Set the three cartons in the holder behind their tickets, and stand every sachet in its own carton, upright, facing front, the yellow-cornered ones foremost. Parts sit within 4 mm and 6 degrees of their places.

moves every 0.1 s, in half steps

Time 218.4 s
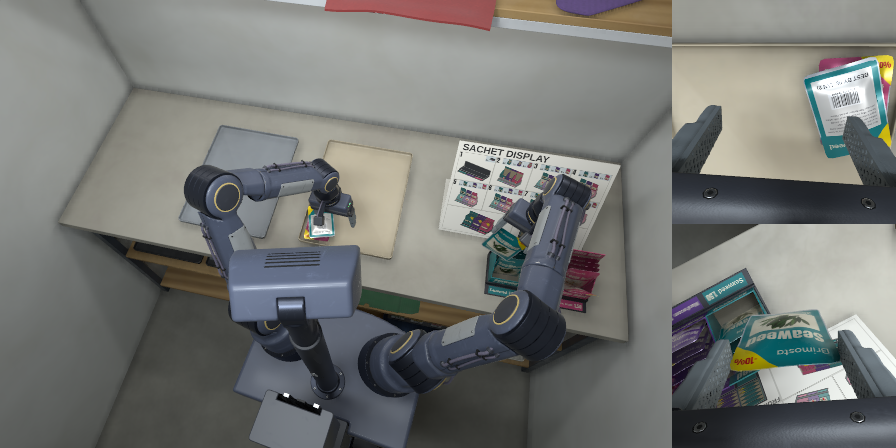C562 R595760377484599502414485550079e569690307 L482797413510599497404510527092e428691376

R561532474497444472500 L430526514501438518500
R549530477497454478500 L442520510502450514500
R536526483496466484500 L454514507502460512500
R518514491498482492500 L476506503502480506500
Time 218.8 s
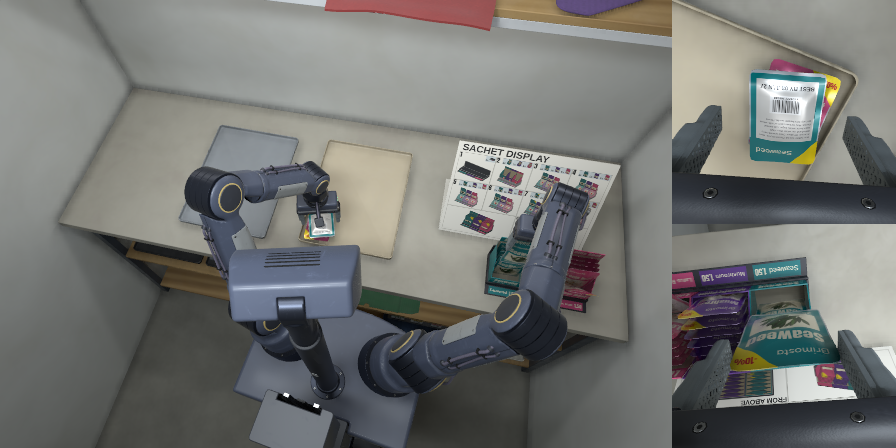C562 R605766373498600497402499521079e570690307 L471801415500600500400500492092e428690374

R504504496498494496500 L492502500502494502500
R498498498
hold
R498500498 L498502502500500500493
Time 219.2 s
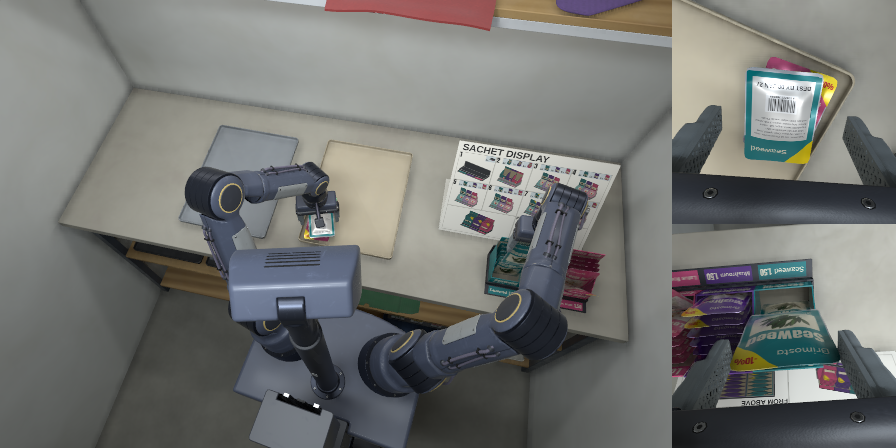C562 R605767373500600496402500520079e570690307 L471801415500600500400500492092e429690374

R498514498 L497522522
R500530500498502500500 L497542542500502500500
R500548502e520510511 L497556542
R498558502500500498500 L497558528
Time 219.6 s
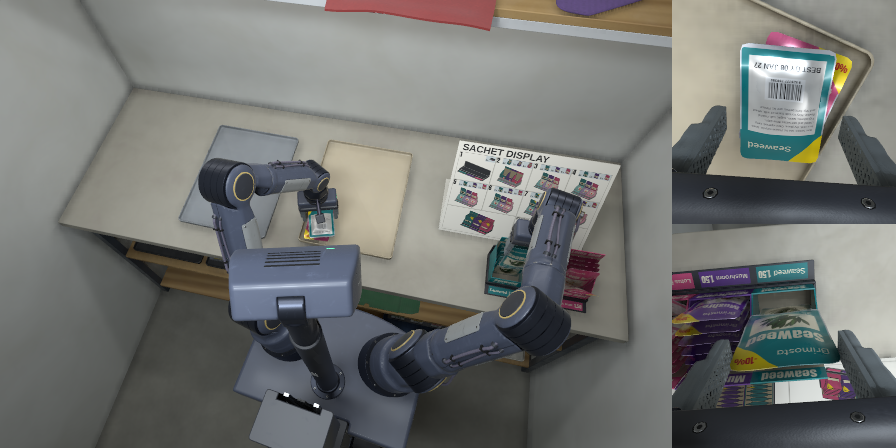C562 R606775373500600495402501521079e572691309 L471811423500600500400500492085e433695383

R498566500500500496500 L498550512
R496572502500500494500 L498538502
R498570504500500494500 L498526500
R498560502500500496500 L498518498
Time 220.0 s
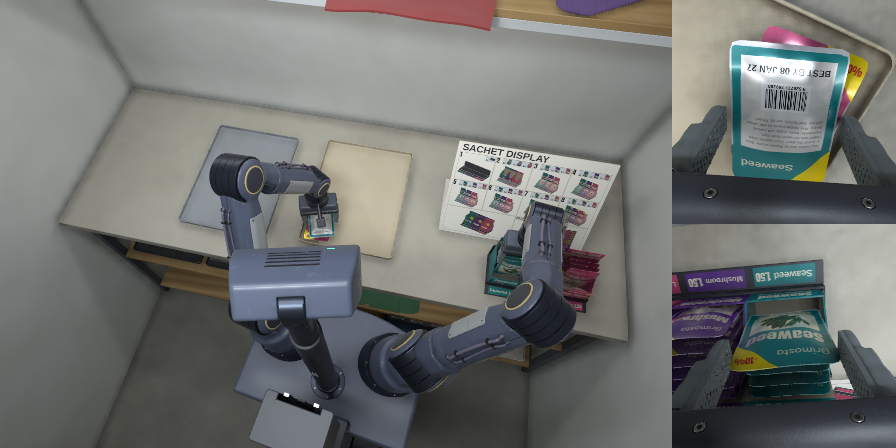C562 R605790374503600495402504521079e576693313 L471819424500600500400500492085e436698389

R498544502 L498510498
R498532500 L498504498500500500489
R500522500500500502500
R502516498502500506500
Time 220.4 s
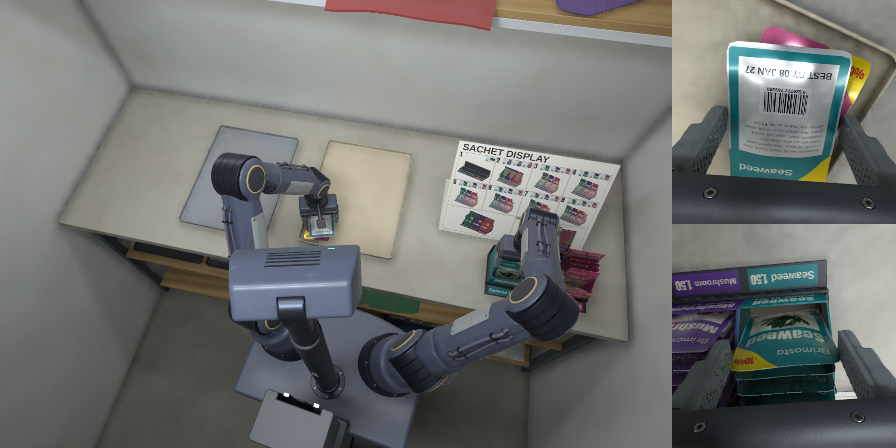C562 R605797375502600495402503521079e579696316 L470820424500600500400500492085e437699389

R502512498502500506500 L500500498
R500508498502500504500
hold
R498500500500500502500
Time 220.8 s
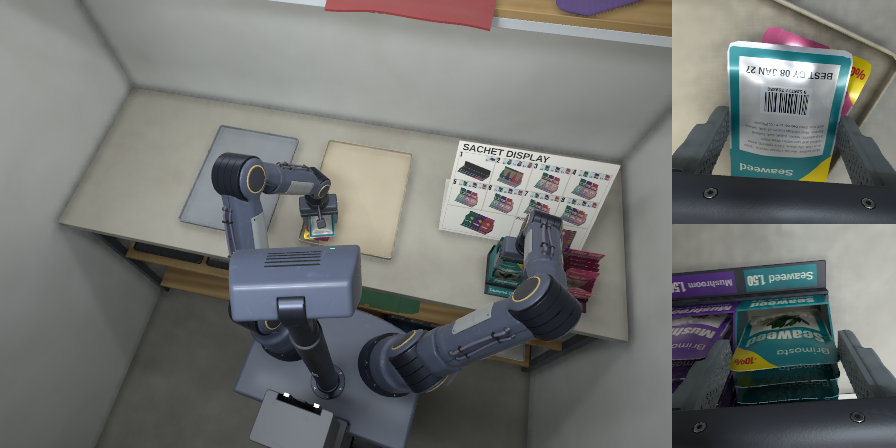C562 R606799374499600496402500521079e580697317 L471820424500600500400500492079e437699390

hold
hold
hold
hold
R498498498500500500503 L498478498
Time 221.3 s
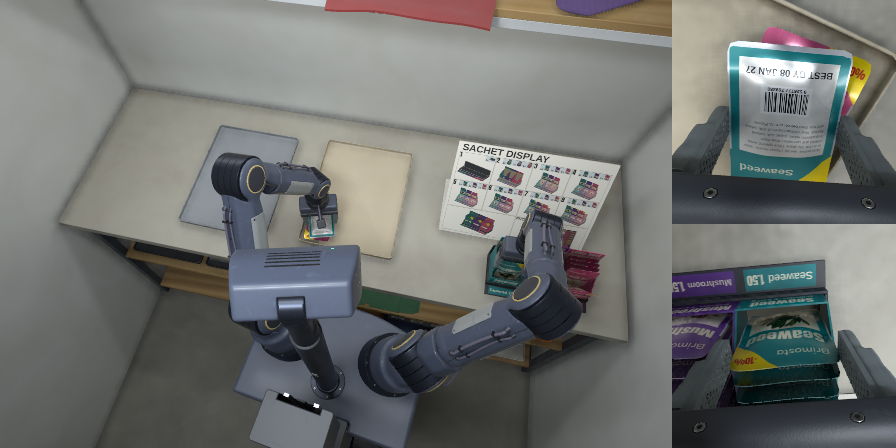C562 R606799375499600496402500521079e580697317 L471820424500600500400500492079e437699390

L498456498
L502434496500506498500
R498494498 L508422490498516494500
R498478498 L521422483498534488500
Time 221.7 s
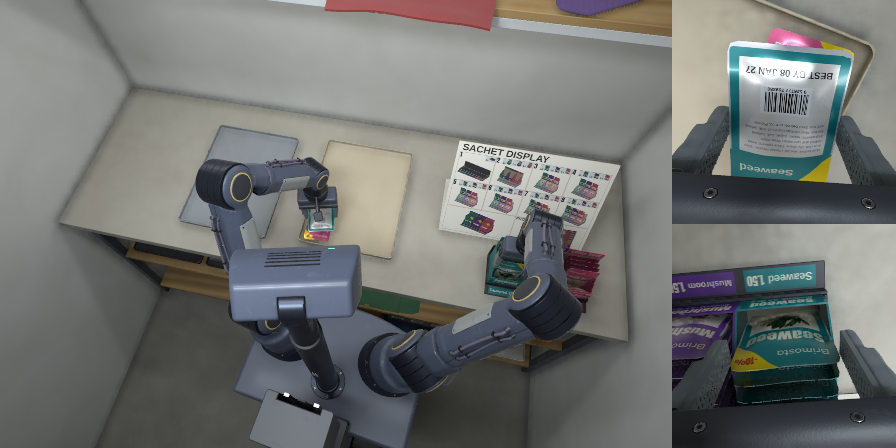C562 R606798374499600495402500521082e580697317 L472805422503600500400503501079e431694382

R498460498 L531428475499550482500
R496442500502498500500 L537438471499558480500
R488430504502494504507 L543444471501562478500
R458436517506476512500 L545452475503560476500
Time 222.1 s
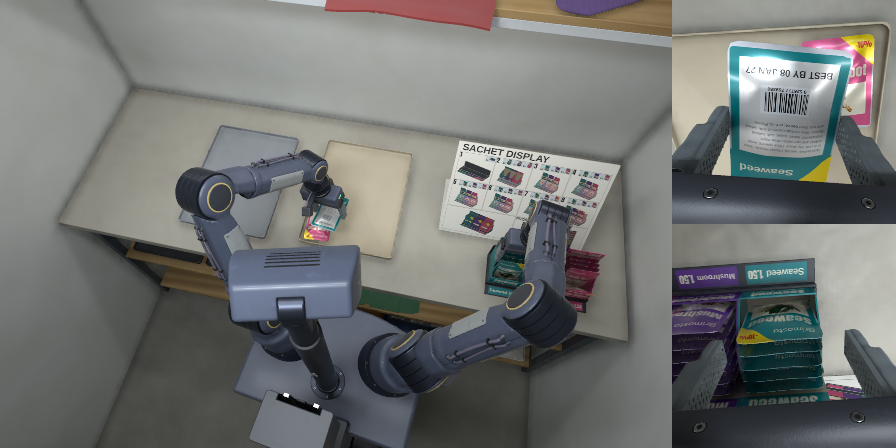C562 R604785375497600497401497517089e576694313 L481792417517598495412518543079e423691375

R423446532509458522500 L547456475505560472500
R401458539515446528500 L549460477507560472500
R391460543521440533500 L553460477511560470500
R389462541525440531500 L553462477513558470500
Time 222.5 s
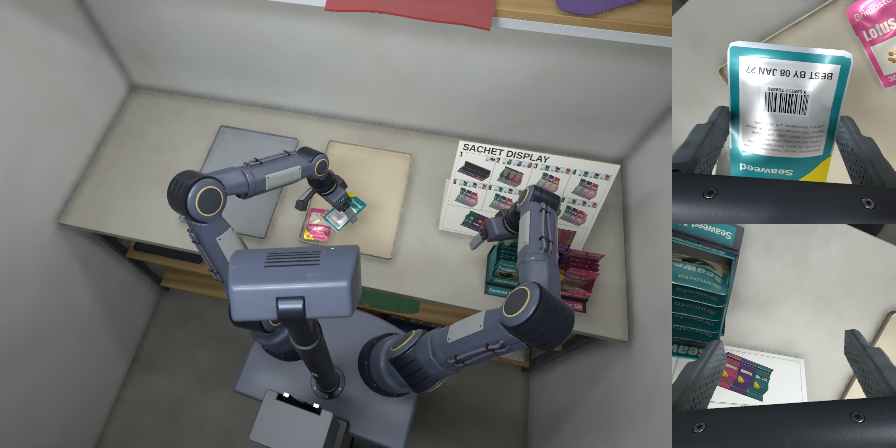C562 R583776384476597504406477475089e574693311 L492784412534593490444529578079e419692373

R387462539531440529500 L555464480515558468500e484510512
R389460537535442529500 L555466482517556468500e485514520
R391458539537444527500 L554470484519552467500
R389456539543444525500 L558470484521552465500
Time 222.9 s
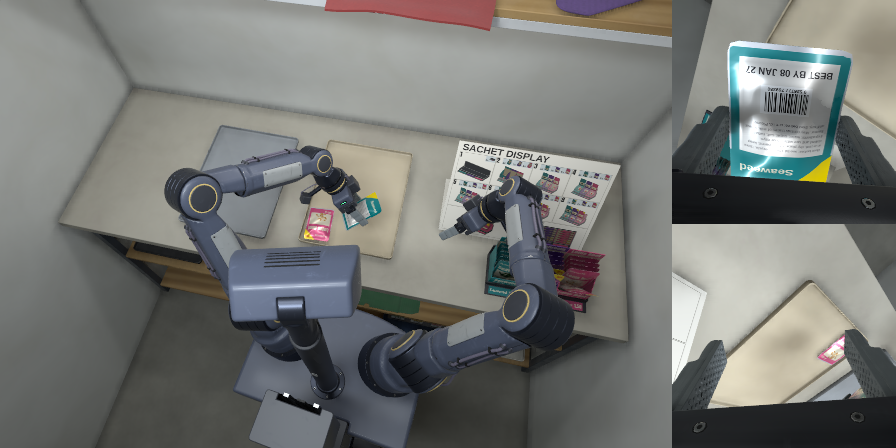C562 R559768393454588512431473432089e574692311 L504777408550585484487526596079e416694376

R389456535545448523500 L558472484523552465500
R397454531545452521500e510506500 L558472486525548467500
R407456527546458517500e512508502 L552476487525542469500
R429468520536470513500 L542482491519532473500
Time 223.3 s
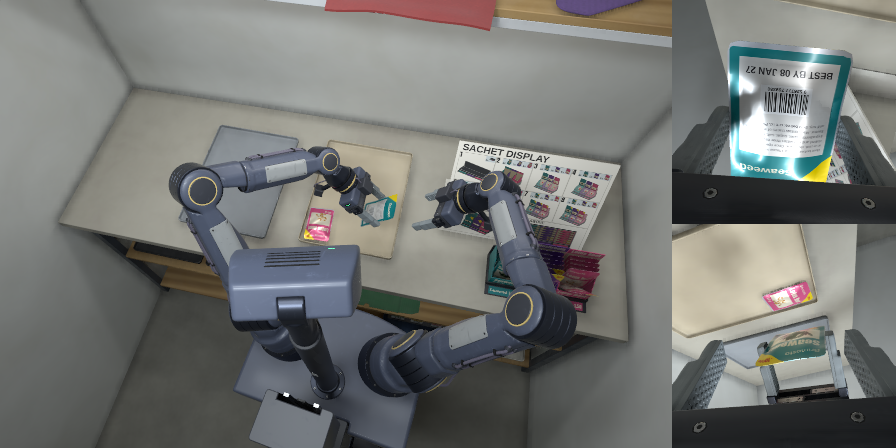C562 R538759399437575520461493408089e576693311 L516772406563575479524507597079e415698383

R446476514528480511500 L532486493515522478500
R472486507516490506500 L516492494508512488500
R492494500506496502500 L504496496
hold
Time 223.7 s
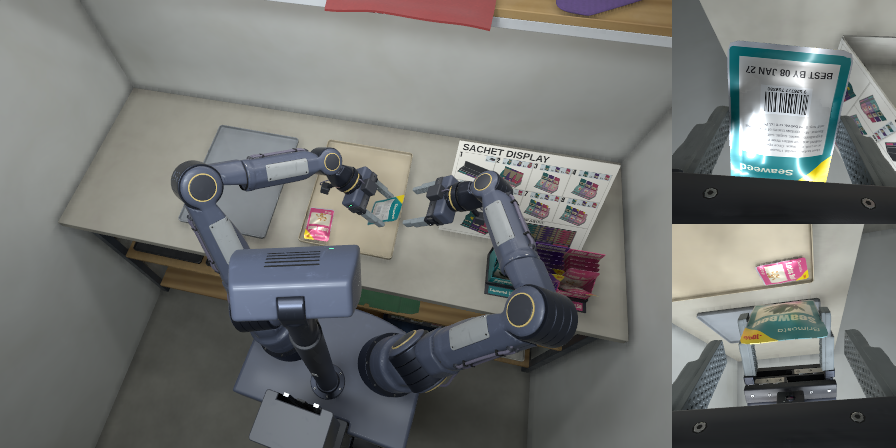C562 R533756401433570523468500405089e576694312 L519770405567571478532500595079e414701386

hold
R484514504
R470526507
R468528507
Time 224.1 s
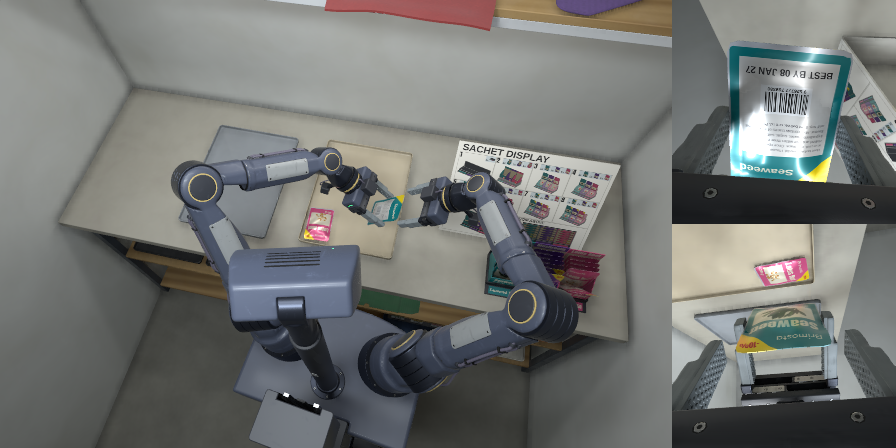C562 R529760402433570522468500405089e577695314 L519770405567571478532500595079e414701386

R476524505
R482518503
R488510502500502500488
hold
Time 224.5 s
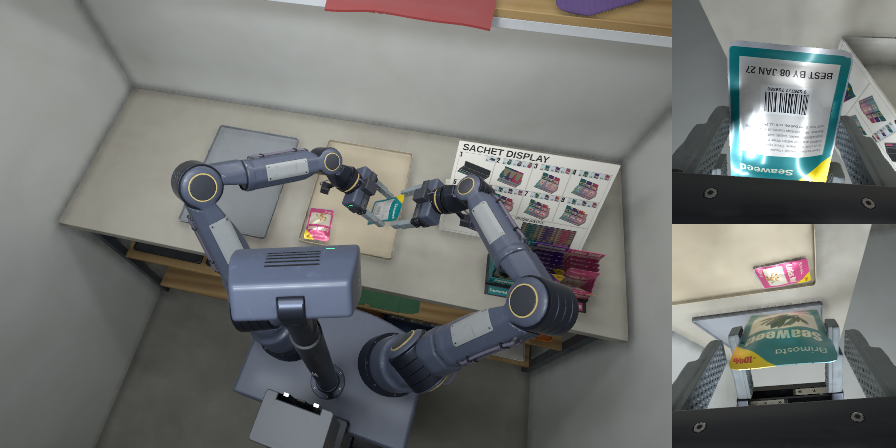C562 R526763403433570523468500405089e579696317 L519770405567571478532500595079e414701386

R498500498
hold
L500500500500500500513
hold
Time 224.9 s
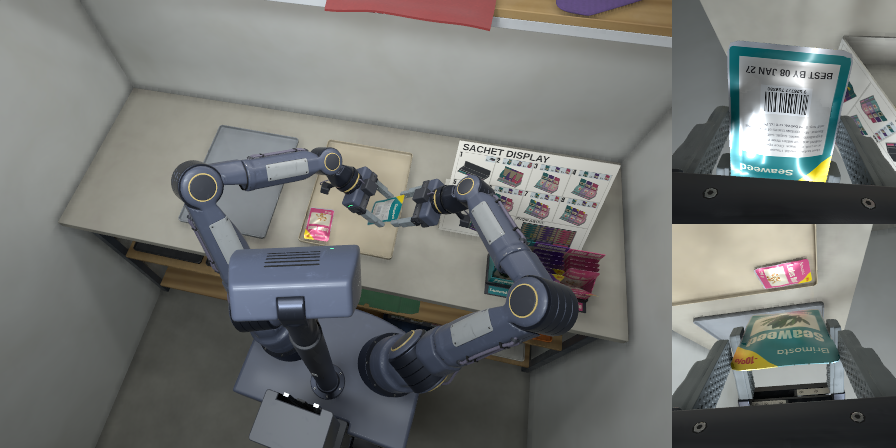C562 R526764403433570523467500406080e579696317 L519770405567571477532500595079e414701386

hold
hold
hold
hold
R502494498 L496494498
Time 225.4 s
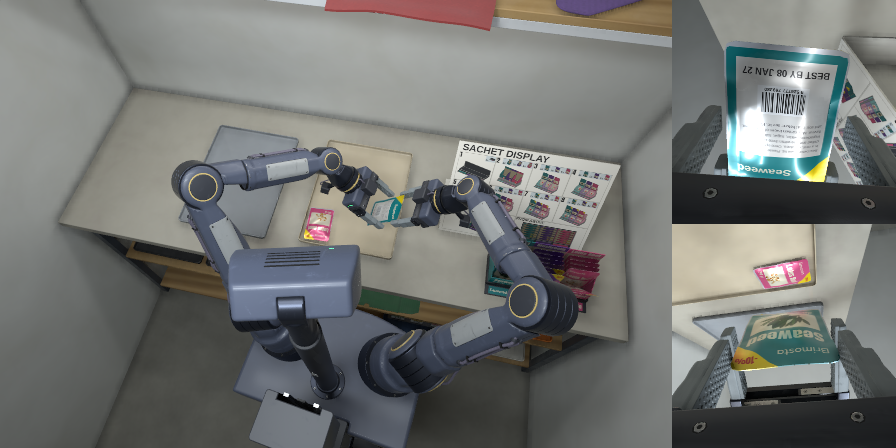C562 R526763403433570523468500405079e579696317 L519770405567571477532500595092e414701386

R520478491 L480478503
R543460481496502498500 L462466511504502500500
R569450470484514494500 L445484518516514506500
R589454461470528487500 L435514528530530513500
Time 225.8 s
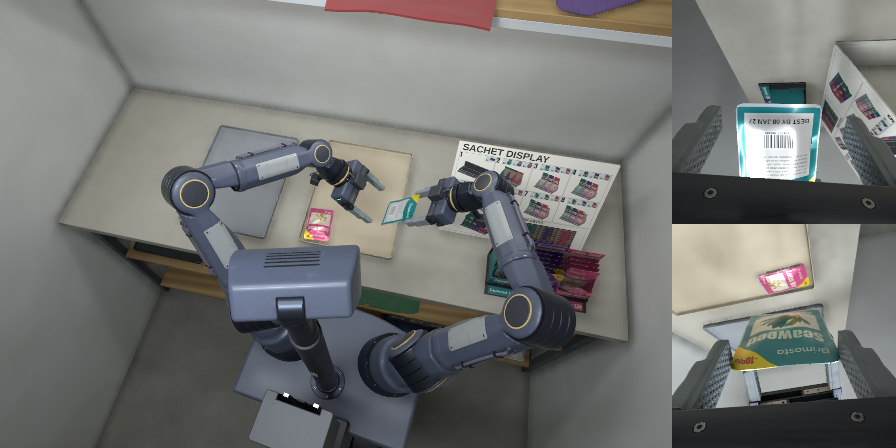C562 R537755399437574522461494408079e575693311 L510767409563575479538494592092e411699381

R603468455460542483500 L433540534540542517500
R609480449455550479500 L433556536543550519500
R610494447455556477500 L435564536541554521500
R611502449457558475500 L435566536539556523500
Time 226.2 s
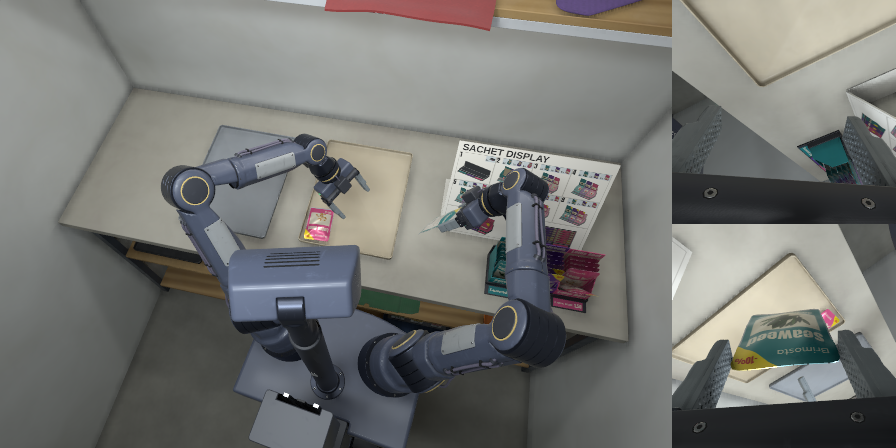C562 R560752388457589516428477434079e568689304 L496779417544588483571477566092e410701384

R611512449459560475500 L435566536537556525500
R610520449463562475500 L437562536533558525500
R614528447467566471500 L435562538529560527500
R609534451473562471500 L435560538527558527500
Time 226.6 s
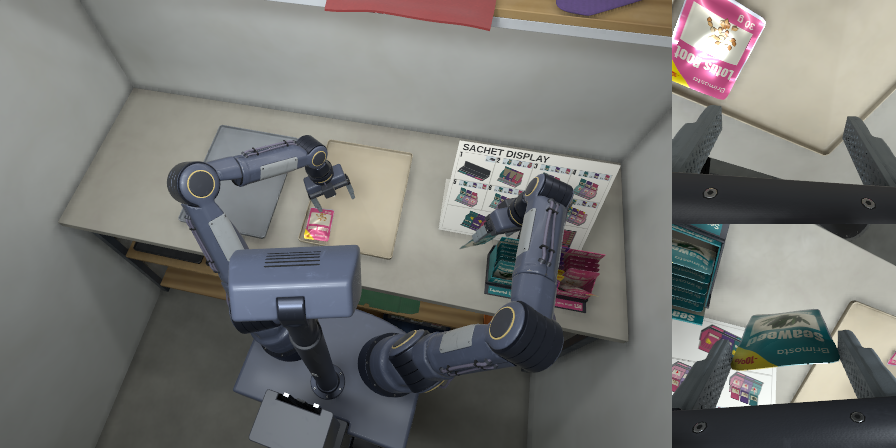C562 R584757378480598506404482480079e567689302 L482793426521597491595482524092e411704389

R605540453477560473500 L437556536523556527500
R595542457481554475500 L445550532517552525500
R575538466485544480500 L457540525513542520500
R553530475490532484500 L467528517510530516500
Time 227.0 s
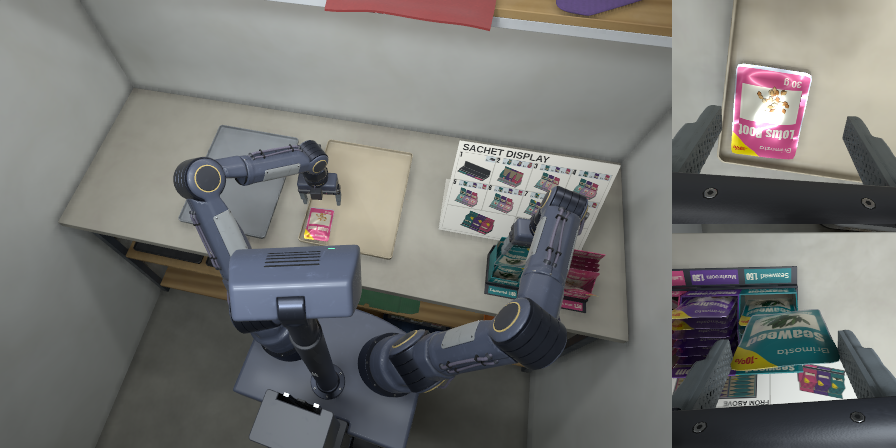C562 R602765370496600498401497517079e568689303 L472803432503600499599497487092e412708394

R526514487496516490500 L482514507504516508500
hold
R500500498
hold
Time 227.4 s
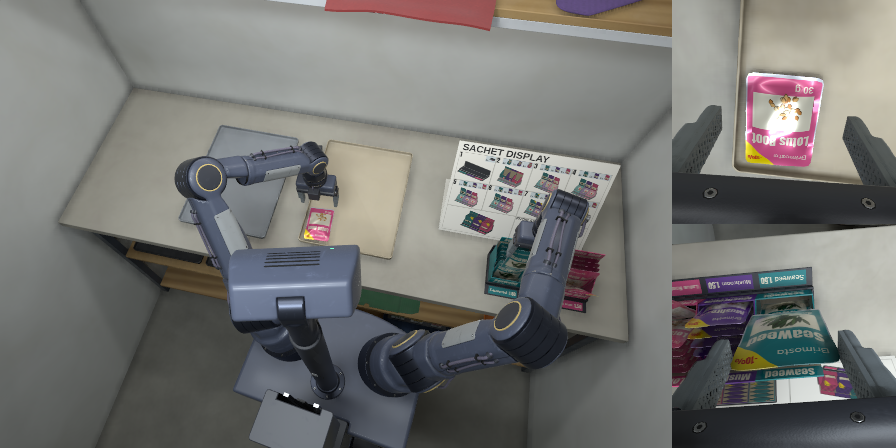C562 R605766369499600497402500521079e569690304 L470805433500600500598500483092e413709395

R500502500 L500500498502498500460
R500512506 L496512486502498500460
R502528510 L495526474500500500460
R502546508500500498500 L495534468
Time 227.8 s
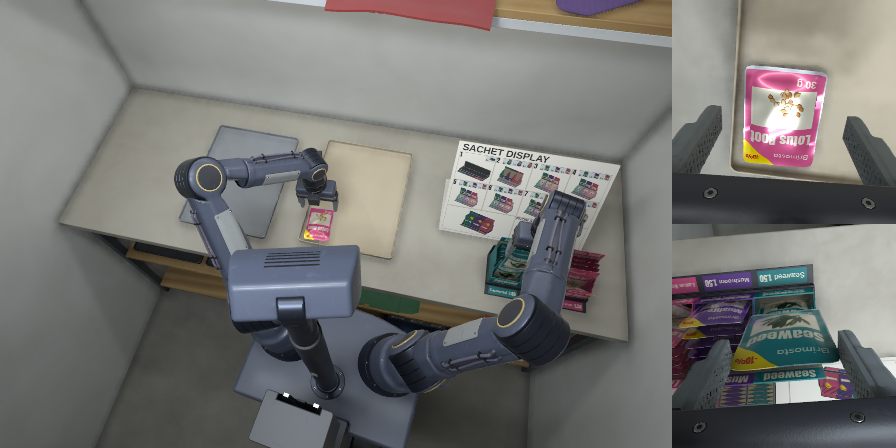C562 R605771371499600497402500521079e570690305 L470808430500600500599500483085e413709395

R500558502 L493536468
R498568498500500496500 L493534468500500500460
R498572498500500494500e526514513 L495532470500500500466
R496570498500500494500 L497532480
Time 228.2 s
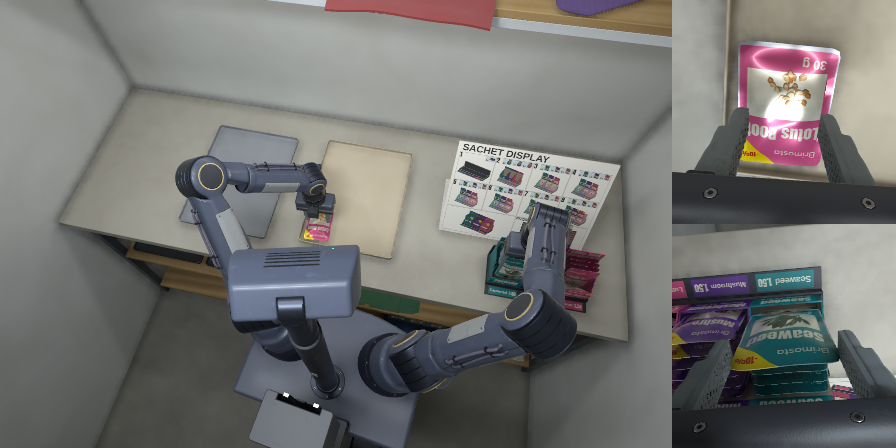C562 R605786371503600496402503521079e575693308 L469816423500600500599500483052e413709396

R498560498500500496500 L498530492
R498546500 L498524498
R498534500 L500516500
R498522498500500502500 L500508498
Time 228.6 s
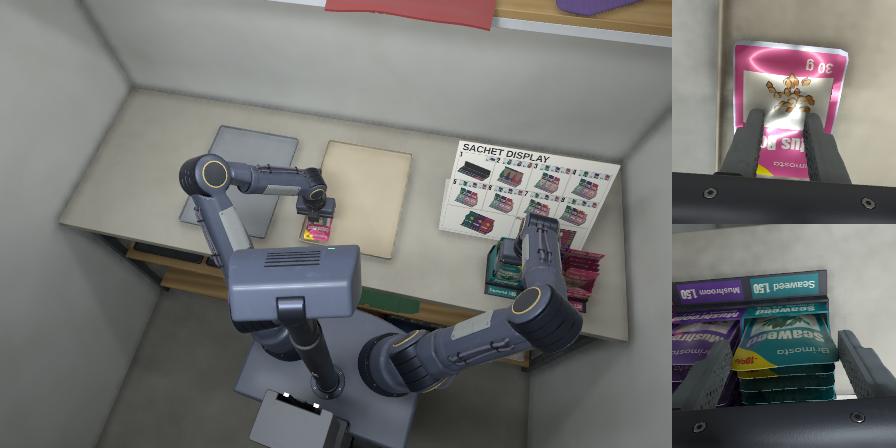C562 R605796371504600496402504521079e579695311 L469820423500600500599500483030e414712398

R502516498502500506500
R502512498502500506500 L502504496
R500508498502500504500 L506504496
R500502498 L508504496
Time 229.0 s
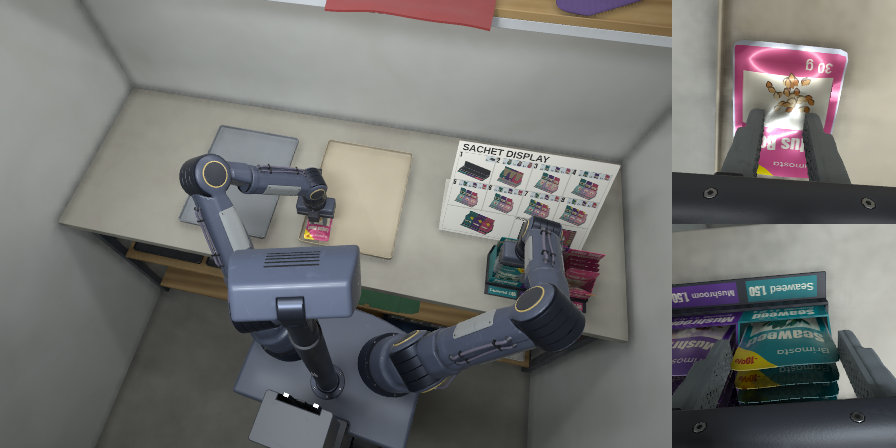C562 R605798371500600497402501521079e581696312 L469820423500600500599500483029e414712398

R500500498500500502500 L510504496
hold
hold
hold
R500500498500500500503 L504488496
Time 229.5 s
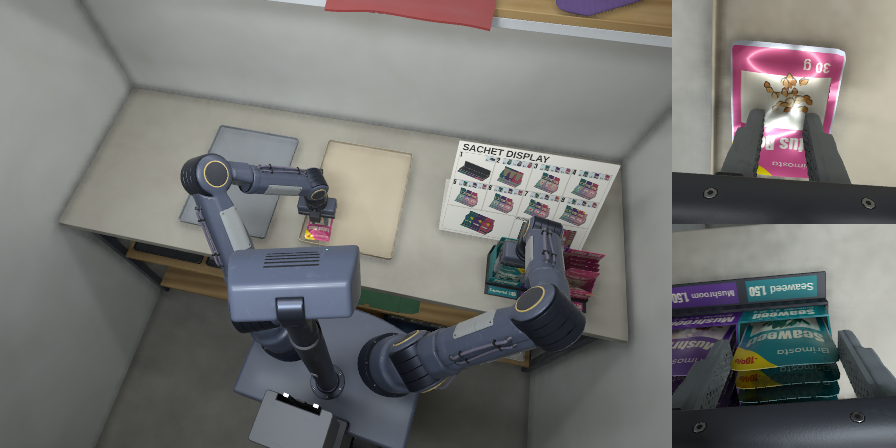C562 R605798371500600497402500521079e581697312 L470820423500600500599500483029e415712398

L504470496
R500498498 L500452500
R498494498 L498444504500500500540
R498482498 L502440516500500500540
